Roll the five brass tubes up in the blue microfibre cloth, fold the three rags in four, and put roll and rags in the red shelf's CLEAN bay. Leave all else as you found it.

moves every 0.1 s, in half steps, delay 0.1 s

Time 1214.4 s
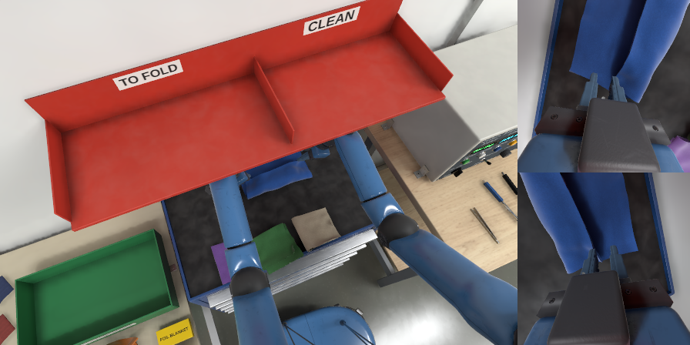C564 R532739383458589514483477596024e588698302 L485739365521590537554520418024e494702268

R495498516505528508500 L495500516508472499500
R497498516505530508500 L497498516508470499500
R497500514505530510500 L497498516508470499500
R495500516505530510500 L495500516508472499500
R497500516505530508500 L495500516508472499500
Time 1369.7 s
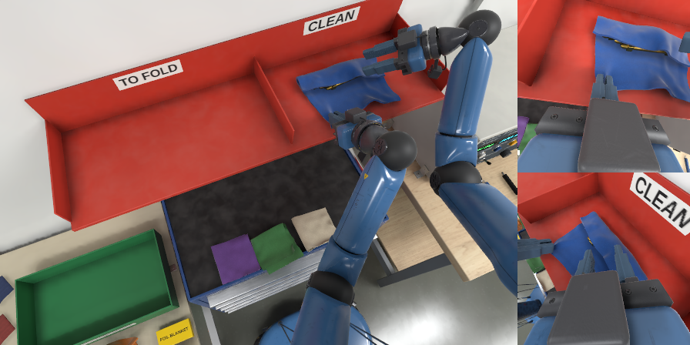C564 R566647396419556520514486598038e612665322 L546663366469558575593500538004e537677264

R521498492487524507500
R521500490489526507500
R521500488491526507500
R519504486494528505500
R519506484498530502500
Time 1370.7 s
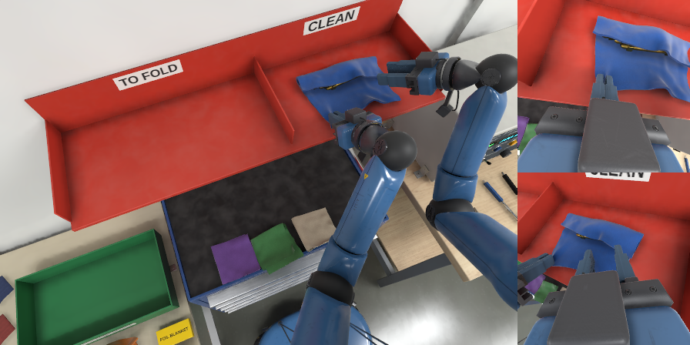C564 R577649389435553554564500577038e613681308 L546662366469558575593500538004e537677264

R516510480500530500500
R518510480500530498500
R516512480498530498500
R512516481496530498500
R508522481496528496500
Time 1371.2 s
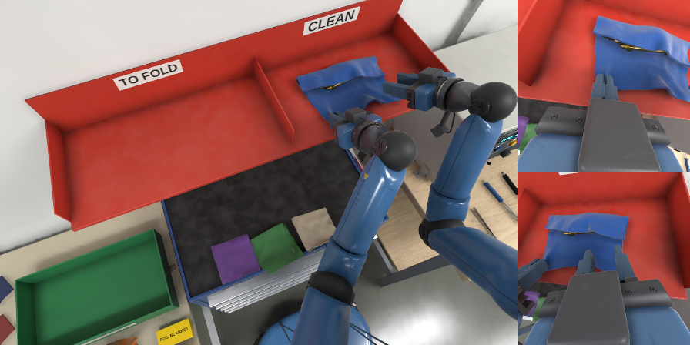C564 R582652384453553571584500555038e610688299 L546662366469558575593500538004e537677264

R503522484494522497500
R501518486494516497500
R501510492498510498500
hold
R500500500
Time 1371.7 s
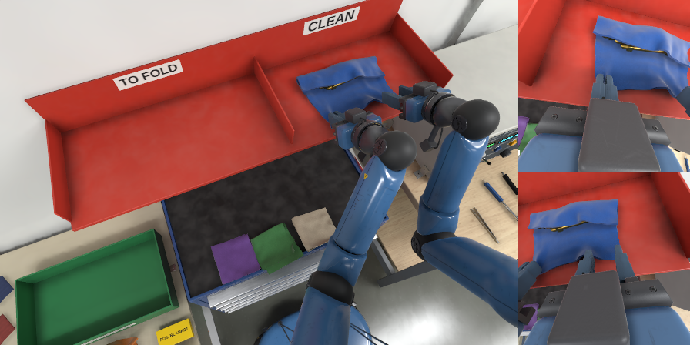C564 R583657380469557576592500538038e606691293 L546663366469558575593499538004e537677264

hold
hold
R500502502
R500504504
R503506506
R503508506
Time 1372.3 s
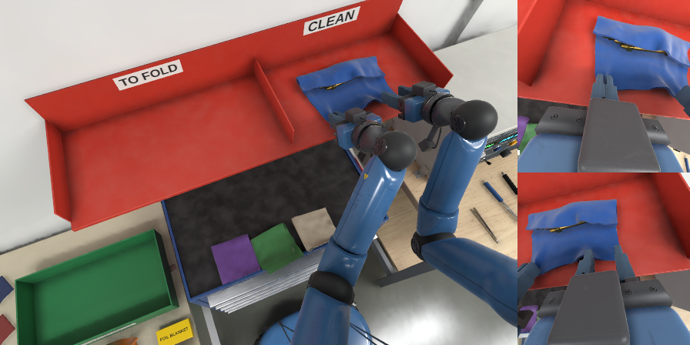C564 R583658381469557576593500538038e606691293 L546663366469558575593500538004e537677264

R503508506498498500500
R503508508
R503506508
R500508504
R500510502
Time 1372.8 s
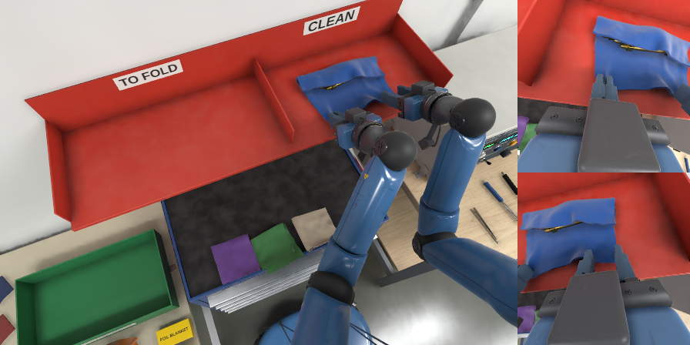C564 R584660383468558575592500539038e606691293 L546663366469558575593500538004e537677264

R500510502
R500508502
R500506500
R500504500
hold
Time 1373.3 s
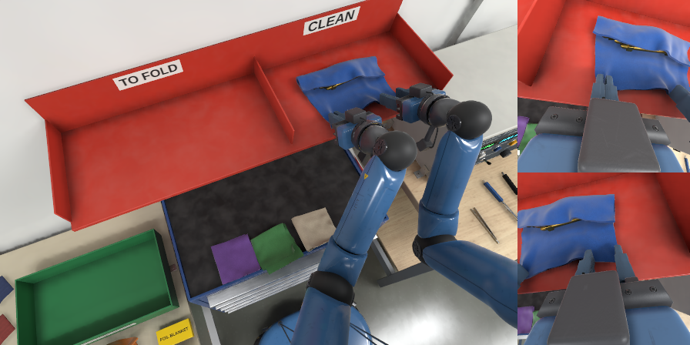C564 R584663383468558575592500539038e607692291 L546662366469558575593500538004e537677264

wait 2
R500502500
R500506500
R500508500
R500508500
hold
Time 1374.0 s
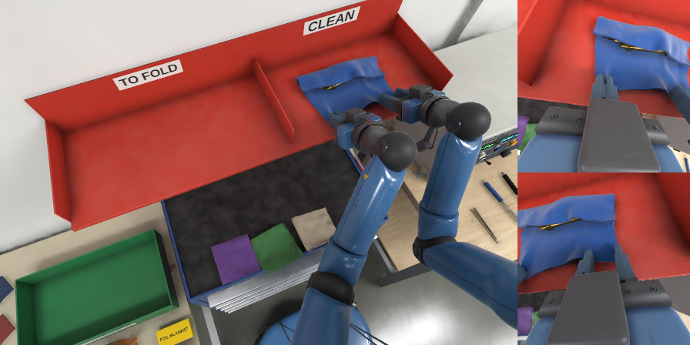C564 R584663383468557576592500539038e607693290 L546662366469558576593499538004e537677264

hold
R500508500498500500497
hold
R498508500
hold
R498508498498500498497
R496508498
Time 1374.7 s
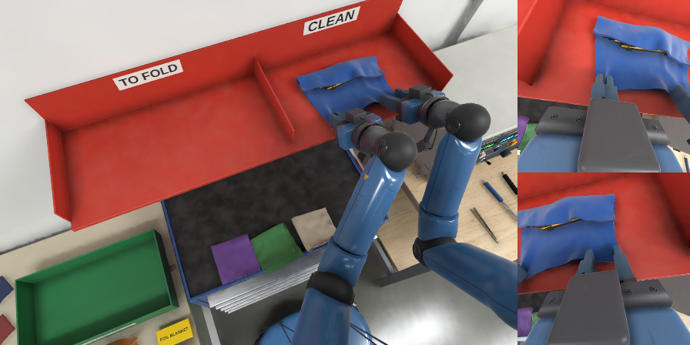C564 R584663383468557576592500539035e607693290 L546662366469558576593499538004e537677264

R496508500496500500497
R496508500
R498508500498500500497
hold
R498506500498500498497
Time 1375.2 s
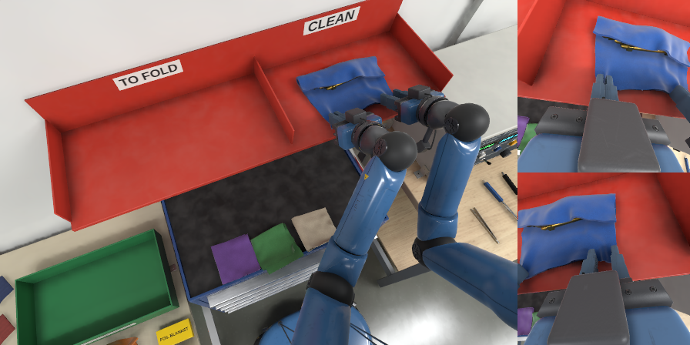C564 R583663383468557576592500538027e606693290 L546662366469558576593499538004e537677264

hold
R500508500498500500497
hold
R500506502498500500497
R500508502
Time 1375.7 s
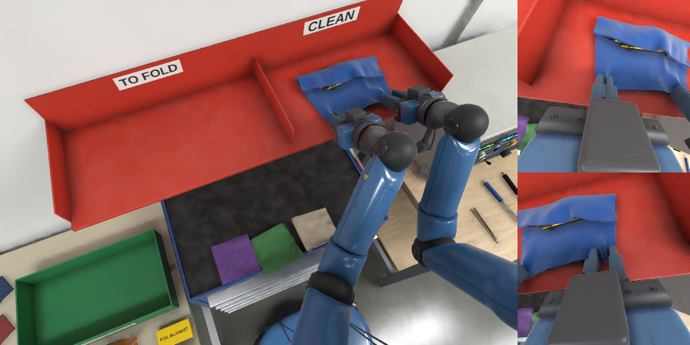C564 R583663383469557576592500538022e606693290 L546662366469558575593499538004e537677264

R498508500498500500497
hold
R498508500498500498497
hold
R496508500496498500497
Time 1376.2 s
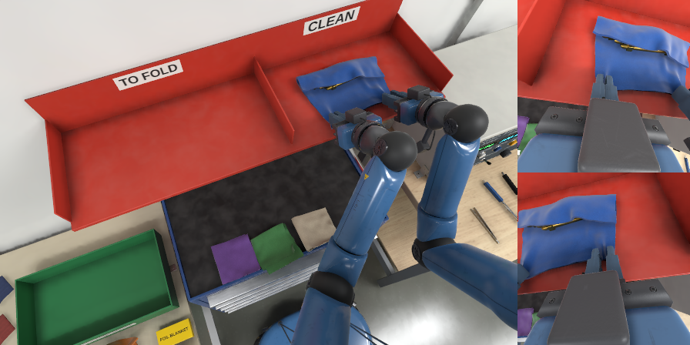C564 R583663383469557576592500538014e606693290 L546662366469558576593500538004e537677264

hold
R498508500498500500497
hold
R496508500498500498497
hold
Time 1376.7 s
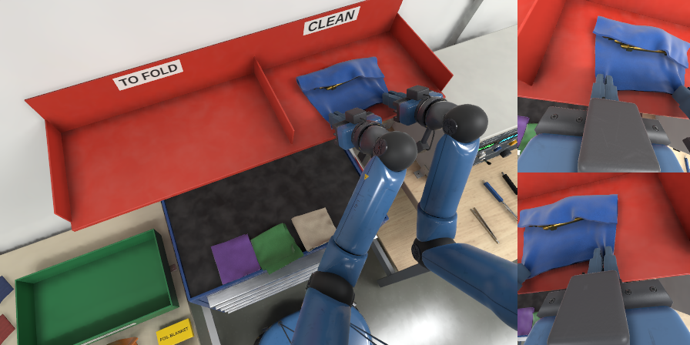C564 R583663382468557576592500539007e606693290 L546662366469558576593499538004e537677264

R498508500
hold
hold
R498510500496500500507
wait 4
R498500502498500500504 L498494502
R498490502496500498500 L498488504
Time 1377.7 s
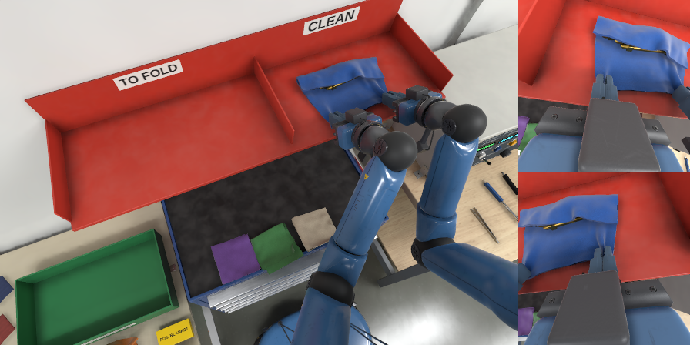C564 R582663382469557576592500538005e606693290 L546662366469558575593500538004e537677264

R498482504 L497482506498500500500
R499476506498500500500 L497476508
R497476506496500498500 L497476508498500500500
R497478506496500498500 L497476508496500500500
R495482509496500498500 L495478510496500498500
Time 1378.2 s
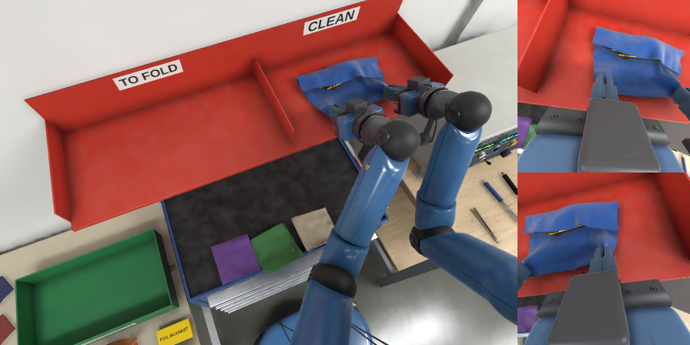C564 R581658384469560574592500538005e605690296 L545657368469559575593500538004e538674267

R495482510494500499500 L495480512496500498500
R495482510494500497500 L493482513494500499500
R495484512496500496500 L493480515494500497500
R495484512496500498500 L493480515494500497500
R495484510494500499500 L493480513494500499500
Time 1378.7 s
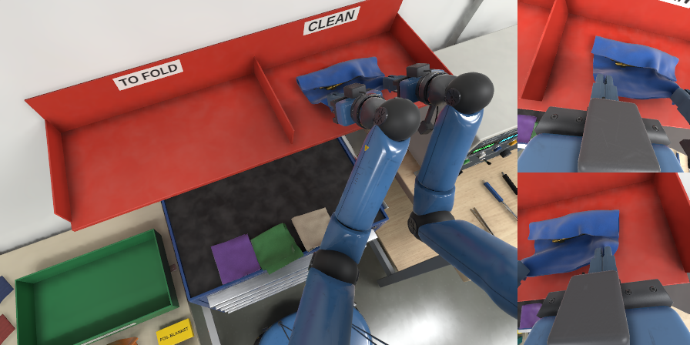C564 R580653387471564571592500538005e603684303 L543651372471564571593500538004e538667273

R495486512494500499500 L495482514496500498500
R495488514496500498500 L493486517496500498500
R493490517496500498500 L492486519496500498500
R491492517496500498500 L490486521496500498500
R491492517496500498500 L492488521496500498500
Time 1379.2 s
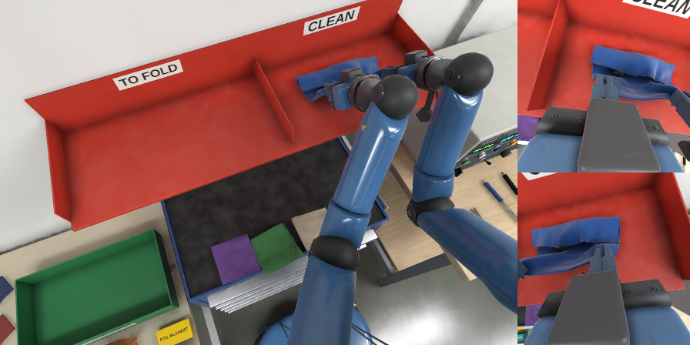C564 R579650391472568567592500538005e601678310 L541647376471568568592501538004e538660279

R491492517496500498500 L492488519496500496500
R493490515496500496500 L492488519496500496500
R493490515496500496500 L492488519496500498500
R495492512496500498500 L493490515496500500500
R497494510 L495494510
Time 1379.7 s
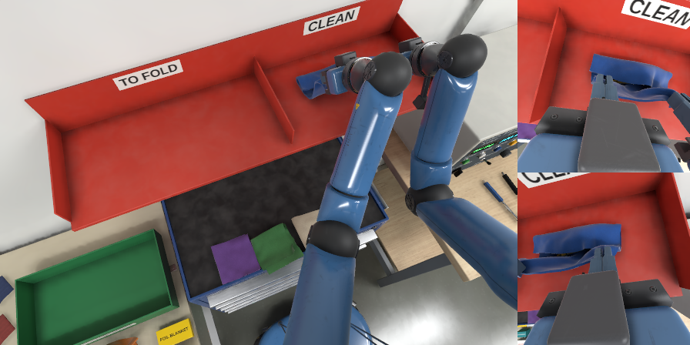C564 R576648396474572564592500538005e599673315 L539644382473571565592500538004e536652284

L499496506500500498500
hold
L500498498
hold
hold
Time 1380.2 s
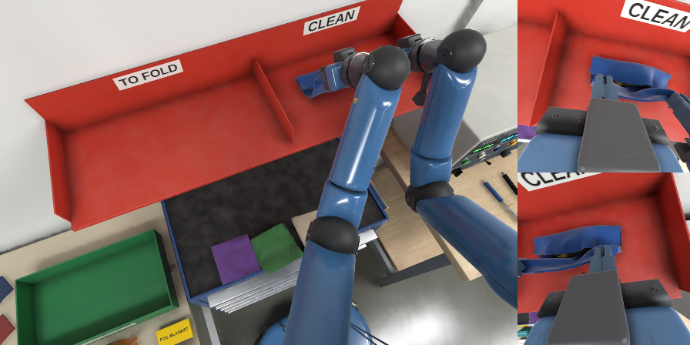C564 R576647397474572564592500538005e599672316 L539643383473572564592500538004e535650285

hold
R498500504498500500500 L498500504498500500500
R497500508 L497502508
R495500510498500498500 L493500513498500500500
R493500513498500498500 L491500517496500498500
R491500515498500498500 L491500517
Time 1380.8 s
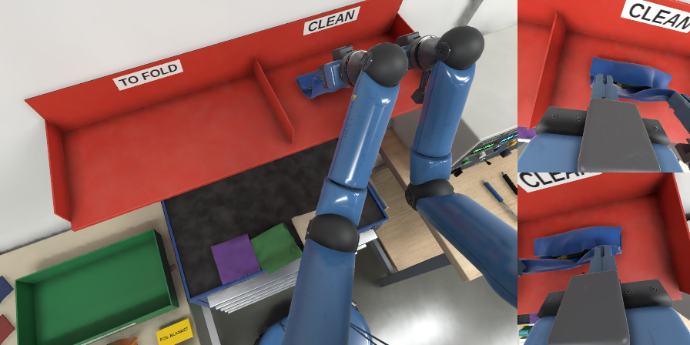C564 R576648399474573563592500538005e598670317 L538644385473573563592501538004e535648286

R493502515498500498500 L493502517498500498500
R493500513496500500500 L493500517496502498500
R493500513496500500500 L493500515
R495502512498500498500 L493502515498500498500
R495504512498500498500 L493506517498500498500
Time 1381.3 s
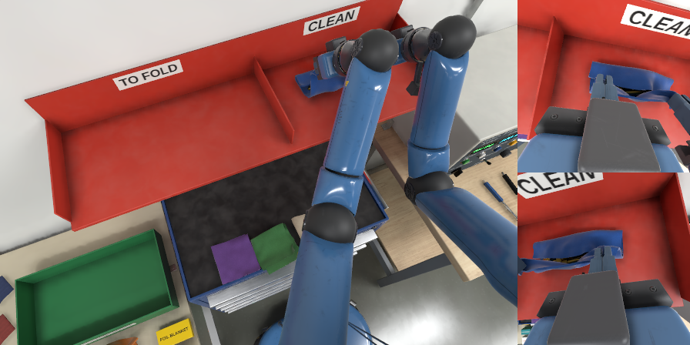C564 R574648403475576560592501538005e597667320 L536644390475575561593501538004e533642289

R493504513 L493508517496500498500
R493504515498500498500 L493508515
R495506514 L493508515498500500500
R495508512498500498500 L493508515498500500500
R495506510496500498500 L493506517498500498500
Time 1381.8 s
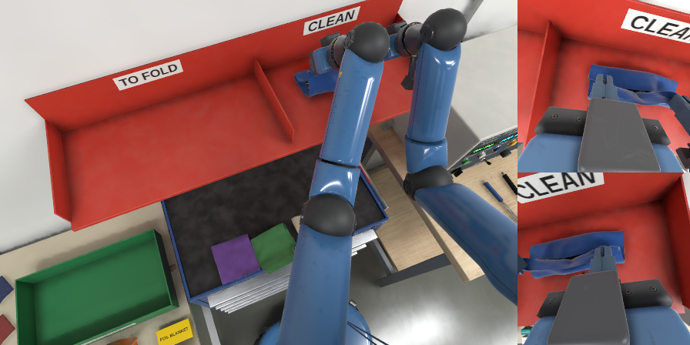C564 R572650407476577559592500538005e596665321 L534647395475577558593501538004e531637291

R495504510 L493508515498500498500
R495504510498500500500 L495504512498500498500
R497504508 L497504508
hold
L498500500
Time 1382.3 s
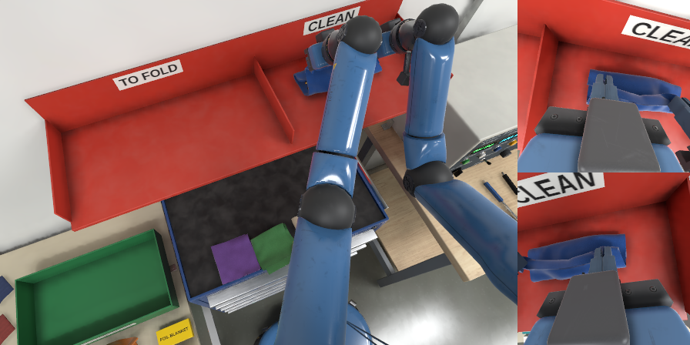C564 R571651410476579557592500538005e595663322 L532649399476579557592500538004e530632293

hold
hold
hold
hold
R501498494 L503498492
R505496488502500500500 L507494483502500502500
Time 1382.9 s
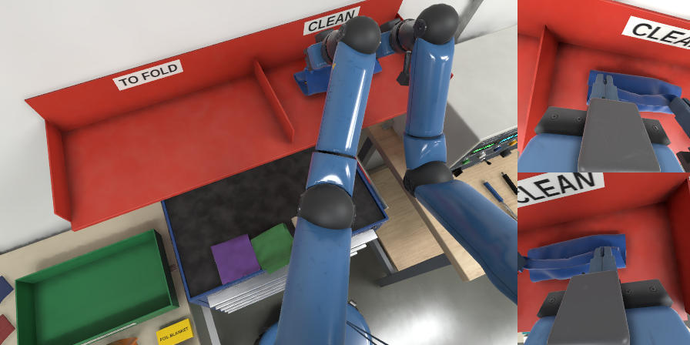C564 R571651410476579557592500538005e595663322 L532649399476579557592500538004e530632293

R508494479504500502500 L510492477504500504500
R510492475506500501500 L513492471504500502500
R512492473506500501500 L513490467504500502500
R512494473504500502500 L513492469506500503500
R510496475504500504500 L513496469506498503500
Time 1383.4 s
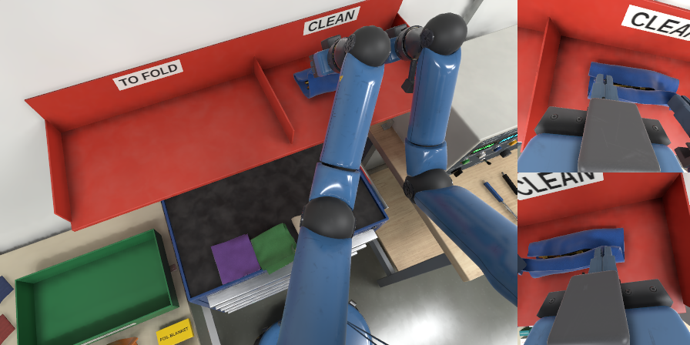C564 R573650405476576560592500538005e596667320 L535647392475576560593500538004e532641290

R508500475506500503500 L511500469504498502500
R510500475506500501500 L511500471504500502500
R510500475506500501500 L513500471506500503500
R510502475506500503500 L511502469506500503500
R510504475506500503500 L511506469506500503500
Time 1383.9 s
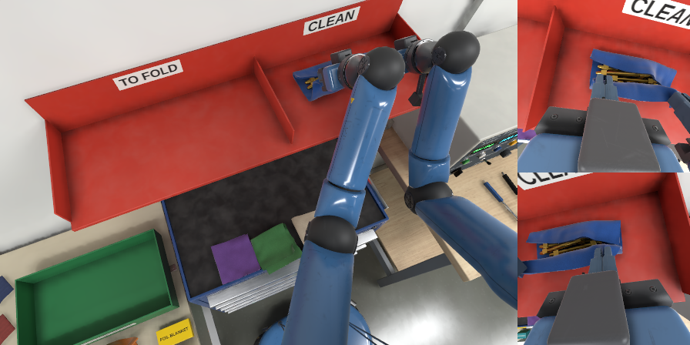C564 R576650398474572564593500538005e599673315 L538646384473572564592500538004e535651285

R510508477506500501500 L511510471506500503500
R508510479506500501500 L512514473506500503500
R508512477506500503500 L510516475506500501500
R510512477504500504500 L510516475506500501500
R508512479504500504500 L510518475506500503500
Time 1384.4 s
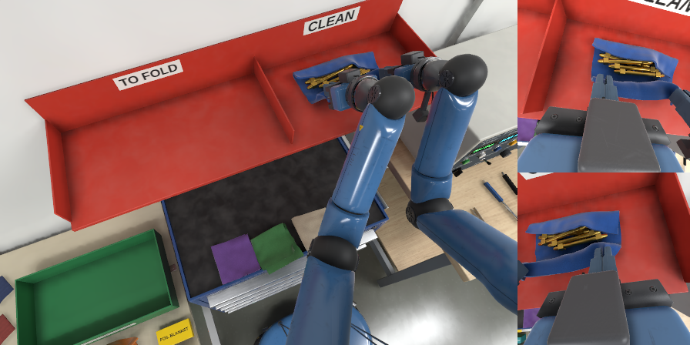C564 R578652391472567569593500538005e601680308 L542649376472567569593500538004e537661278

R506514479506500501500 L510520475504498504500
R508518481506500501500 L508522477504498502500
R509520483504500502500 L508522479504500502500
R507520483504500502500 L508524481504500504500
R505520484504500502500 L507526483504500502500
